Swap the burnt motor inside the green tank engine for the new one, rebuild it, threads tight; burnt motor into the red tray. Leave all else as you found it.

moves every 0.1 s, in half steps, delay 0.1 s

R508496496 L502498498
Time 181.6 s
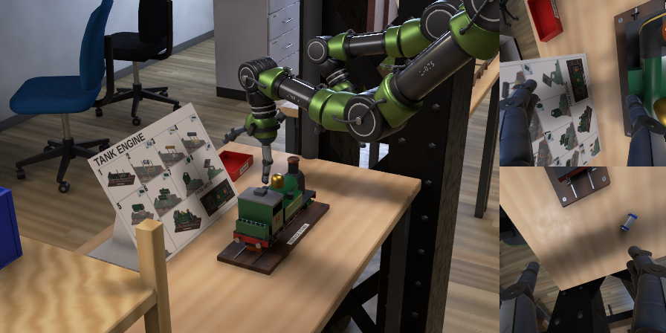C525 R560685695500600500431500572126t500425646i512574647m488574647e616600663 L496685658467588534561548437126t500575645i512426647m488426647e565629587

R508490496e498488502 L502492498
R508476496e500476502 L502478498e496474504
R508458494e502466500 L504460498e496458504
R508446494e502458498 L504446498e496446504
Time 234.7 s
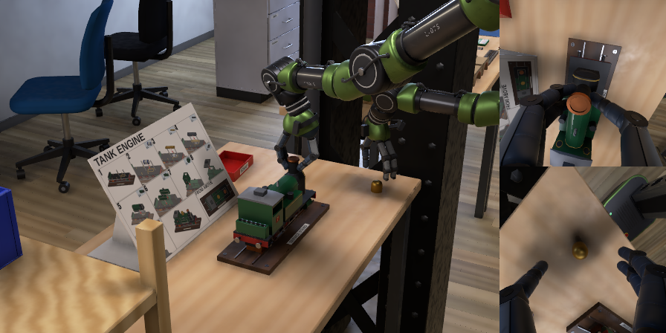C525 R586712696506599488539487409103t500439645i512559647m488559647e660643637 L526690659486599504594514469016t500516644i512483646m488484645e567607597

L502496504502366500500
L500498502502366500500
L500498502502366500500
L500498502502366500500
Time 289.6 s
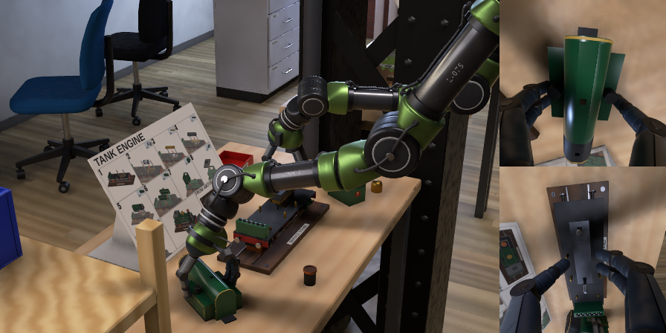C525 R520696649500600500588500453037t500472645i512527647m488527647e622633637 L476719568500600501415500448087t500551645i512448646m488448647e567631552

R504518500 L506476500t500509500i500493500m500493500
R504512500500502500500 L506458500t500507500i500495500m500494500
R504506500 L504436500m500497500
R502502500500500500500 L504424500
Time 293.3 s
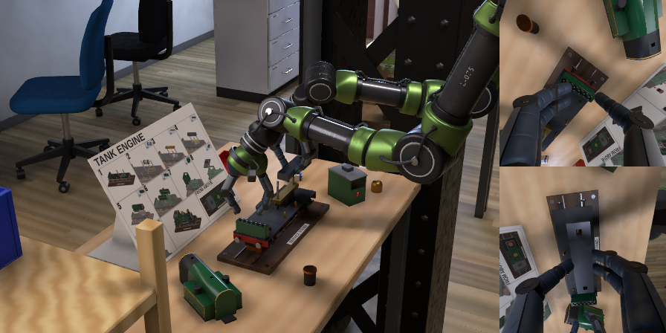C525 R527686649500600500587500451022t500480644i512519646m488519647e629636636 L499693610500600499400500498034t500526646i512475647m488475647e585637557

R617560492500508500500 L568480620500546500500
R613570492500508500500 L566484620500544498500
R607578492500506500500 L564488616500542498500
R599586491500506500500 L558494607502540498500
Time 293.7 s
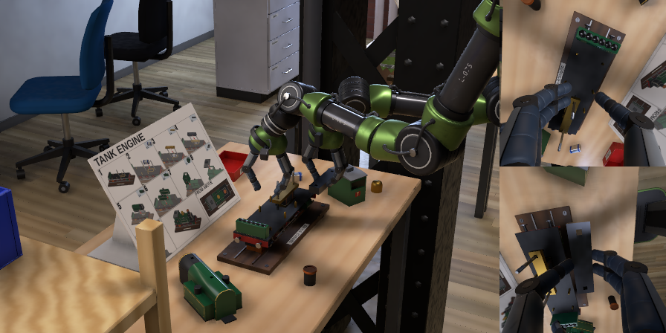C525 R547696647500600500585500447022t500480644i512519646m488519647e648641635 L510690631500600499403500526034t500527646i512475647m488475647e586636564

R585594490500506500500 L548500585502532500500
R569600492 L535508560502524500500
R544590494 L520512531
R524572497 L509514513
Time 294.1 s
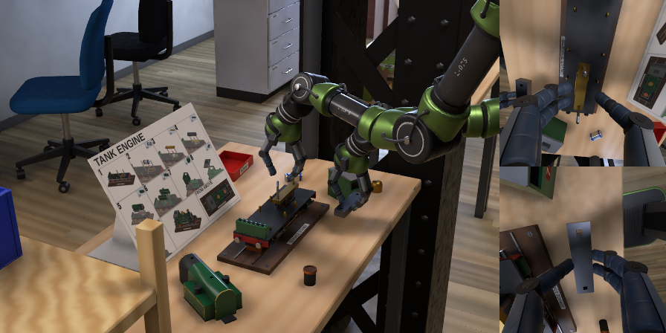C525 R562713646500600500583500444022t500480644i512519646m488519647e662643635 L519690648500600499411500545034t500527646i512475647m488475647e586633570

R508548498
R502530498 L500504498
R502514498
L502500498
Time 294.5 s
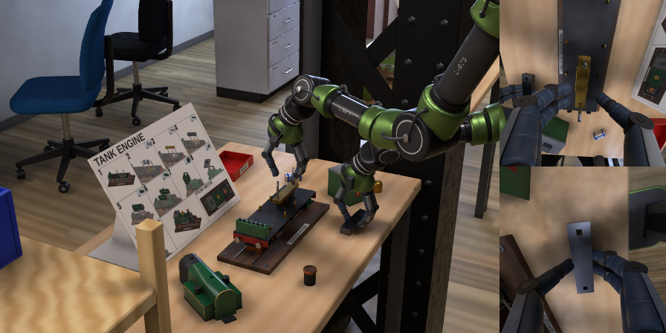C525 R565724646500600500583500444022t500480644i512519646m488519647e662643635 L520692650500600500412500547034t500527646i512475647m488475647e586633571

hold
hold
hold
R502502498t500511496i500491497m500490497 L504510498
Rt500499500i500499500m500499500 L506520498
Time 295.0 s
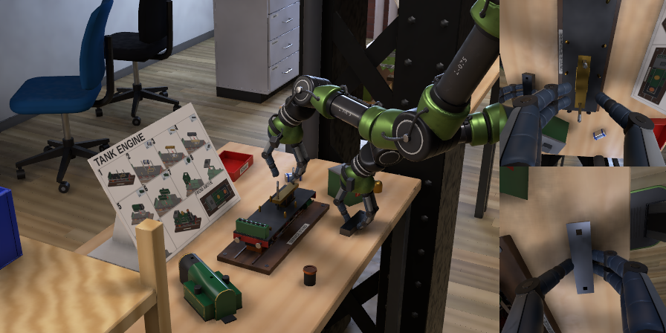C525 R565724646500600500583500444022t500480644i512519646m488519646e662643635 L520692650500600500412500547034t500527646i512475647m488475647e586633571

R502500498t500499500i500501500m500501500 L506536498
R502496498t500498500i500503500m500503500 L504544498
R502482500t500497500i500504500m500504500 L502542500
R502466498t500495500i500506500m500507500 L502534500
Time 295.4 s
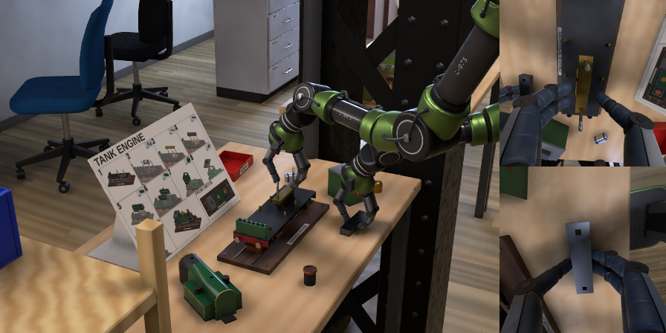C525 R565724646500600500583500444026t500477645i512521646m488521647e662643635 L521697649500600500412500547034t500527646i512475647m488475647e586633571

R502448498t500495500m500505500 L502522500
R502438498t500497501 L502514498
R500442498 L502506498
R500454498i500501500
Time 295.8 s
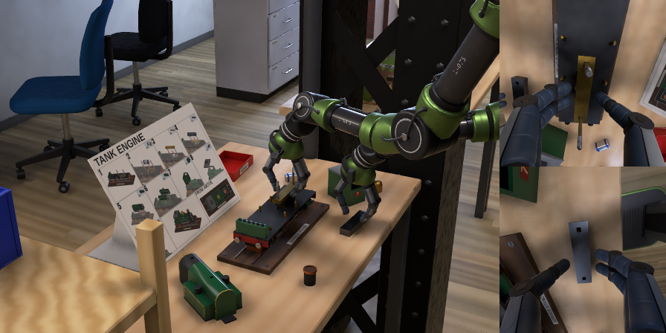C525 R565717646500600500583500444037t500472645i512526646m488526647e664643635 L521703650500600500412500547034t500527646i512475647m488475647e586632572

R502474500
hold
hold
hold
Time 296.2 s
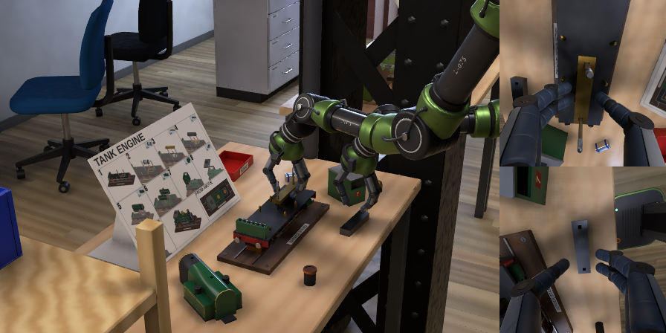C525 R565711646500600500583500444038t500472646i512527647m488527647e665643635 L521703650500600500412500547034t500527646i512475647m488475647e586632572

hold
hold
R500498496
R498498496
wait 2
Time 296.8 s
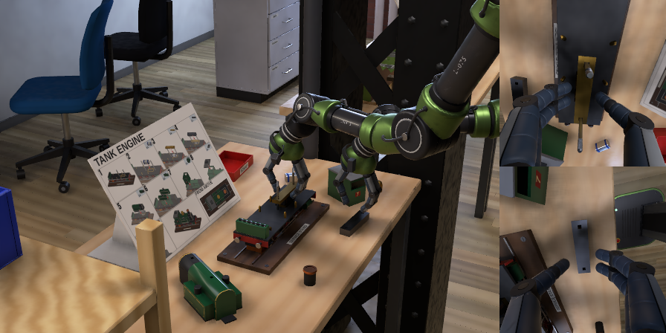C525 R565711646500600500583500444038t500472646i512527647m488527647e665643635 L521703650500600500412500547034t500527646i512475647m488475647e586632572

hold
Rt500501500 Lt500496500i500504500m500505500
Rt500505499i500497499m500497499 L502500498t500488500i500512500m500513500
Rt500502500i500498500m500498500 L502502498t500488500i500512500
R502500498500502500500t500505498i500496499m500496499 Lt500498499i500502499m500503499
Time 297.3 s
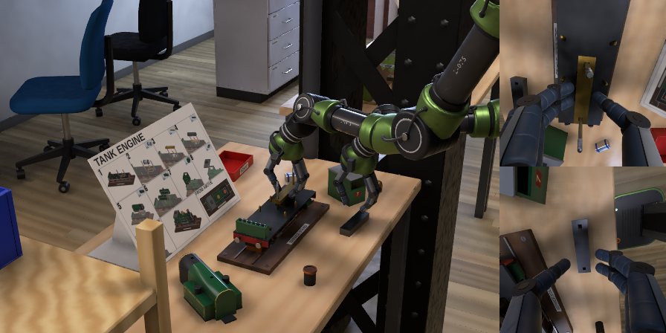C525 R565711645500600500583500444034t500474645i512526646m488525646e665643635 L521703650500600500412500547021t500520646i512482647m488482647e586632572

Rt500499500i500500501m500500501 L500502498t500494497i500504498m500505497
Rm500501500 L500504498t500488494i500508496m500510495
Lt500484494i500511496m500512496
Li500511496m500512496
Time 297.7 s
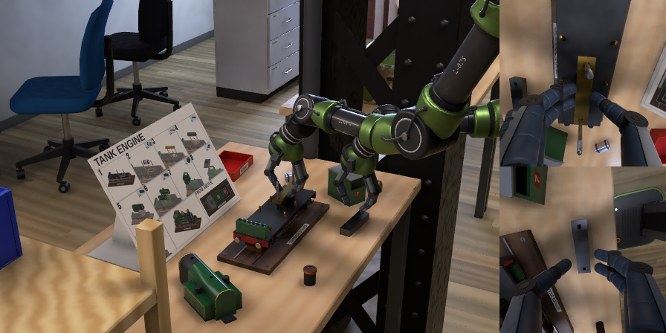C525 R565711645500600500582500443033t500474645i512525647m488525647e665643635 L521704650500600500412500547017t500518644i512483646m488484646e586632572

L502490498t500486495
L502478498
L502464498
L502454498
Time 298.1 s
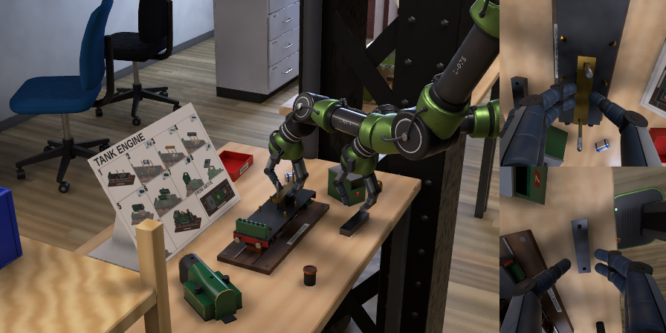C525 R565711645500600500582500443034t500474645i512525647m488525646e665643635 L521702650500600500412500547017t500517644i512483646m488483646e586633572

L502448498
L502446498
L502446498
R500494500 L502448496
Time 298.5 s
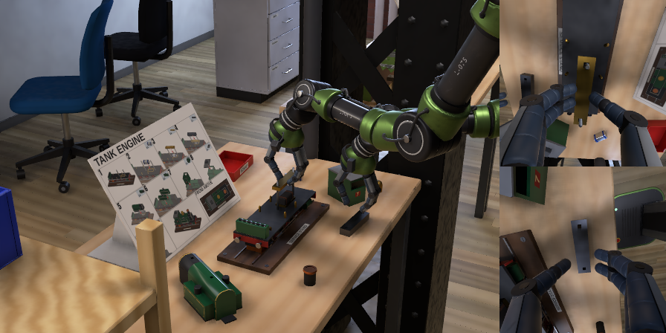C525 R565711645500600500582500443034t500474645i512525647m488525646e665643635 L521693650500600500412500547017t500517644i512483646m488484646e587633571

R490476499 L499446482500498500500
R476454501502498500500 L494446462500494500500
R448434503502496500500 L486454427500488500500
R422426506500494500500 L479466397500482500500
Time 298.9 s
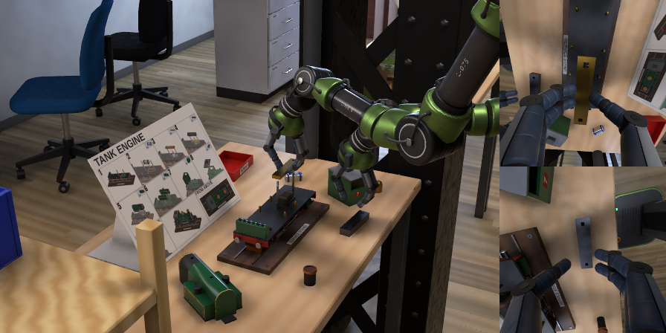C525 R562706646500600500583500444034t500474645i512525647m488525646e664643635 L520684646500600500411500545017t500517644i512483646m488484646e587634569

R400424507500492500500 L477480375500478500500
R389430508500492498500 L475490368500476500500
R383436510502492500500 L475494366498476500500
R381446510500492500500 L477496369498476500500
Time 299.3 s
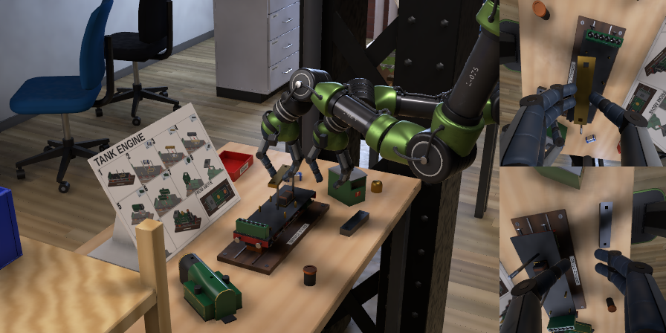C525 R545694647500600500585500447034t500474645i512525647m488525646e649642635 L516681625500600501406500533017t500517644i512483646m488484646e591638558

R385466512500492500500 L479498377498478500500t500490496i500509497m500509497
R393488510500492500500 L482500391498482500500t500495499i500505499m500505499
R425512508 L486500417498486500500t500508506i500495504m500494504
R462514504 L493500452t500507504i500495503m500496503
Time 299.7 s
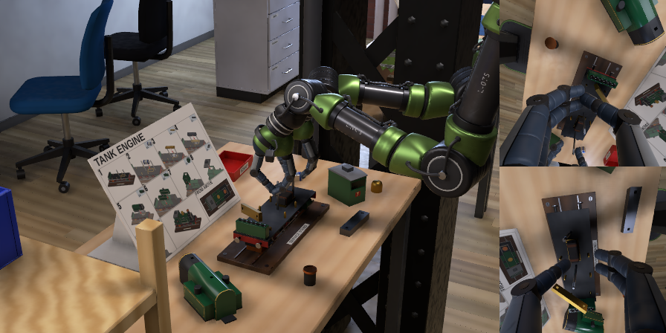C525 R524689649501600500587499452034t500474645i512525647m488525646e628636636 L511681604500600500402500521000t500504640i512494643m488495643e596641549

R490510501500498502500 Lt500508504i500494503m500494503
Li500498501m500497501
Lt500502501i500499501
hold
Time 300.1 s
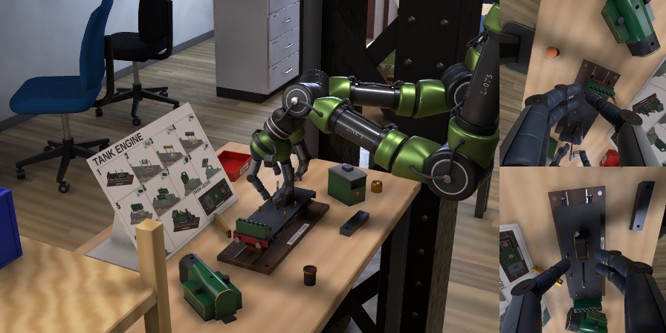C525 R521691650501600500588500453034t500474645i512525647m488525646e623634637 L511681600500600500402500519007t500512645i512489646m488489646e597641547

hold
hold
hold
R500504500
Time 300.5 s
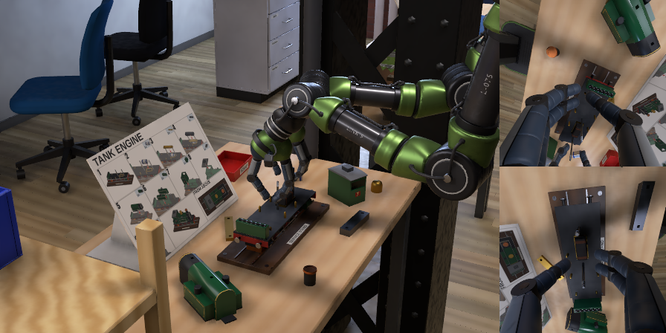C525 R521691650500600500588500453034t500474645i512525647m488525646e623634637 L511681600500600500402500519007t500513645i512488647m488488647e597641547

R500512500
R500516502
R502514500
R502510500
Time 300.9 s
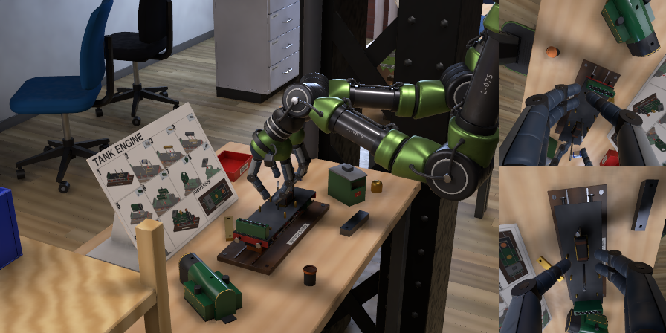C525 R521693650500600500588500453034t500474645i512525647m488525646e623634637 L511681600500600500402500519007t500513645i512488647m488488647e597641547

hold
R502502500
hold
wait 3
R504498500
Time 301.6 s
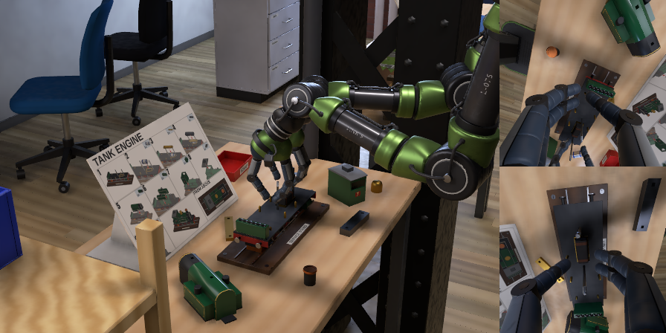C525 R521694650500600500588500453034t500474645i512525647m488525646e623634637 L511681600500600500402500519007t500513645i512488647m488488647e597641547

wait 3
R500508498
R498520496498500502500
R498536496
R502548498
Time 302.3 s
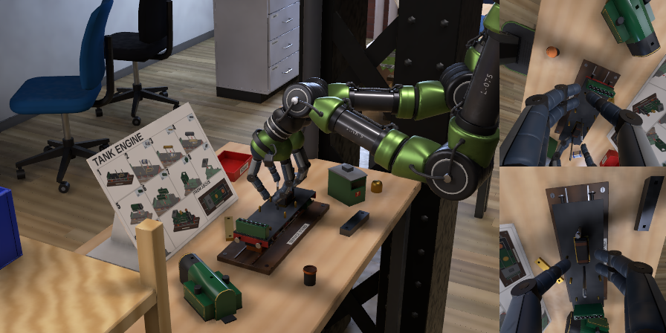C525 R521696649500600500588500453034t500474645i512525647m488525646e623634637 L511681600500600500402500519007t500513645i512488647m488488647e597641547

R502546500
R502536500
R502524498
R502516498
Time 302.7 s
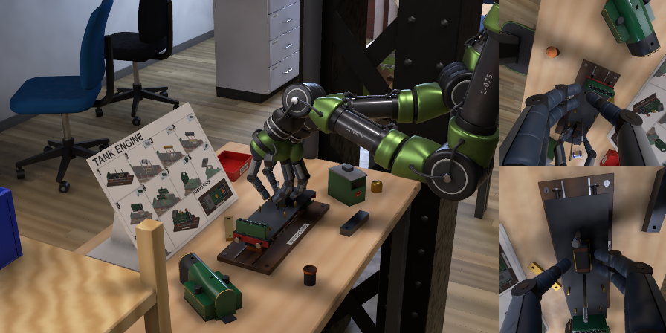C525 R521704649500600499588500453034t500474645i512525647m488525646e622633637 L511681600500600500402500519007t500513645i512488646m488488647e597641547

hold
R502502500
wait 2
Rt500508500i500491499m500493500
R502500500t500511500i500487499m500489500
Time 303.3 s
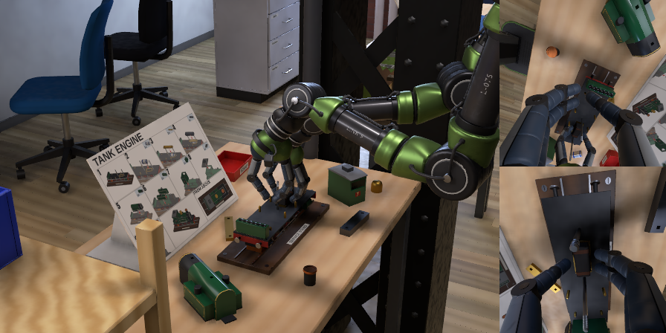C525 R520706649500600499588500453034t500474645i512525647m488525646e621633637 L511681600500600500402500519007t500513645i512488646m488488647e597641547

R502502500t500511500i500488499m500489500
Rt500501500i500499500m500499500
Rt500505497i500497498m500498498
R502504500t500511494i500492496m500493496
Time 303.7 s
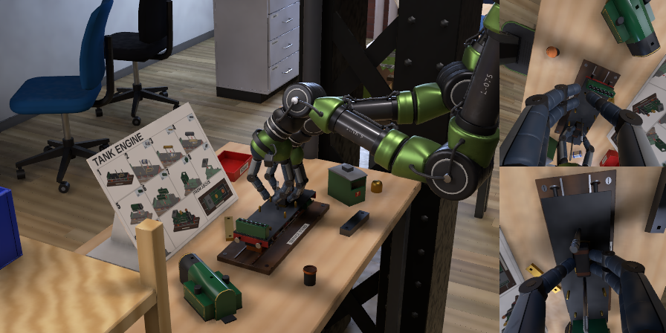C525 R520706649500600499588500453019t500481646i512517647m488517647e621633637 L511681600500600500402500519007t500513645i512488646m488488647e597641547

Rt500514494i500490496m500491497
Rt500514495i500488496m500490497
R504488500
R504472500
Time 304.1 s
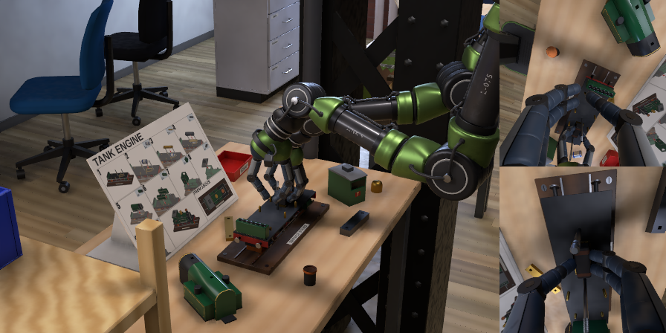C525 R520707649500600499588500453017t500483644i512517646m488517645e621633637 L511681600500600500402500519007t500513645i512488647m488488647e597641547

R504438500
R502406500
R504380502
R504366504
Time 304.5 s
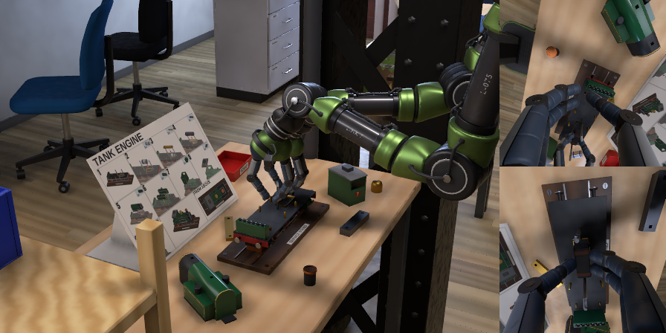C525 R521698649499600499588500453017t500483644i512517646m488517646e623634637 L511681600500600500402500519007t500513645i512488646m488488647e597641547

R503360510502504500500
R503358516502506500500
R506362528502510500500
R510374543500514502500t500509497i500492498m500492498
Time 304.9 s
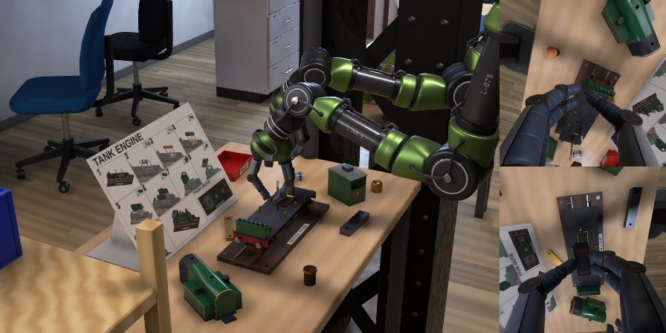C525 R521674651499600500587501451006t500489642i512512645m488513645e622633637 L511681600500600500402500519007t500513645i512488647m488488647e597641547

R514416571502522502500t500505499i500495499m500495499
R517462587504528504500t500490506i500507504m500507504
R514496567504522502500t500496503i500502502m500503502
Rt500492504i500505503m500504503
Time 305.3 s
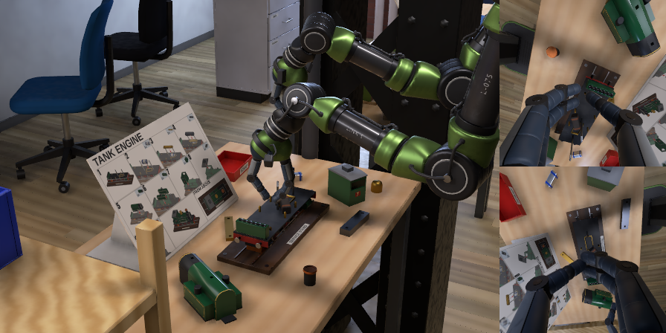C525 R523658661497600501581503441000t500495641i512506644m488507644e620632640 L511681600500600500402500519007t500513645i512488647m488488647e597641547

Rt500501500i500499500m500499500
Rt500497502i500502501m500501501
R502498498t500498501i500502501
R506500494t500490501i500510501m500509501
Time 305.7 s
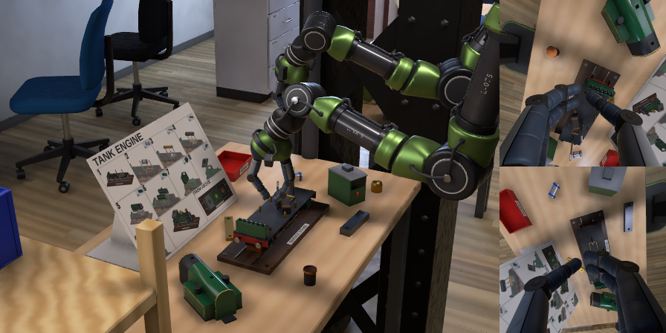C525 R523659666497600502578504437003t500490644i512509646m488511646e620632641 L511681600500600500402500519007t500513645i512488647m488488647e597641547

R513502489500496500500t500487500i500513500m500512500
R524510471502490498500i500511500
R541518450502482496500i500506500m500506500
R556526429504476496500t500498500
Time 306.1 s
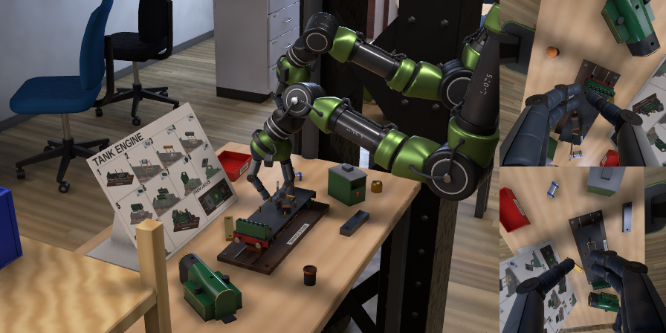C525 R525659664497600503579504439025t500478645i512521646m488520646e622633640 L511681600500600500402500519007t500513645i512488647m488488647e597641547

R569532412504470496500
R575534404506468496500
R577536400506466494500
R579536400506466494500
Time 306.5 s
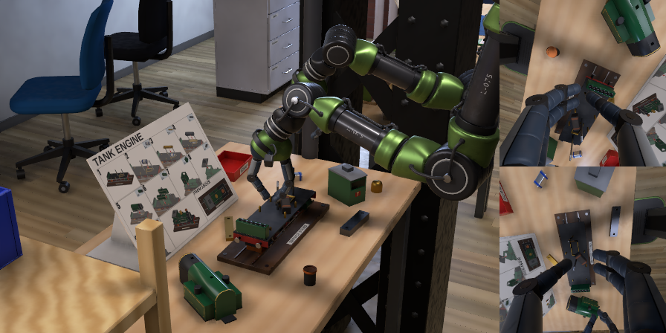C525 R535665650499600505588504453029t500476645i512523646m488523646e634638636 L511681600500600500402500519007t500513645i512488646m488488647e597641547

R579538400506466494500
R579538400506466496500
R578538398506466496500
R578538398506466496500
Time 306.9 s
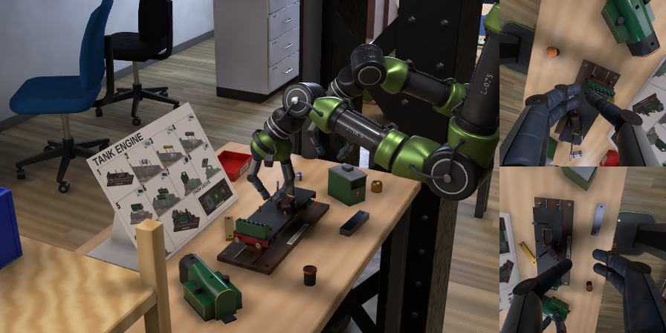C525 R549671632500599510596503472029t500476645i512523646m488523646e648641633 L511681600500600500402500519007t500513645i512488647m488488647e597641547

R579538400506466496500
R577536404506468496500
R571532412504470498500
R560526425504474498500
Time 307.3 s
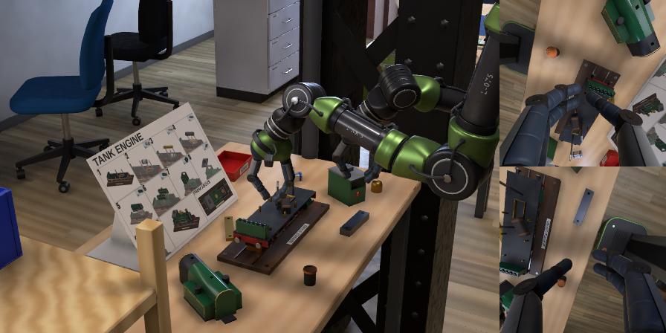C525 R562678615499599515600502493029t500476645i512523646m488523646e660643633 L511681600500600500402500519007t500513645i512488647m488488647e597641547

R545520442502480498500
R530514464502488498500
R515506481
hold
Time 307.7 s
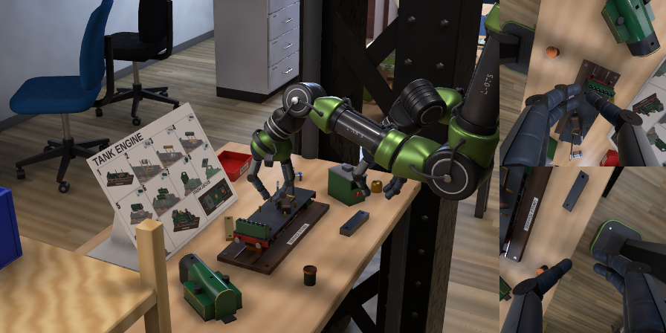C525 R571682604498598517600501506029t500476645i512523646m488523646e664643635 L511681600500600500402500519007t500513645i512488646m488488647e597641547

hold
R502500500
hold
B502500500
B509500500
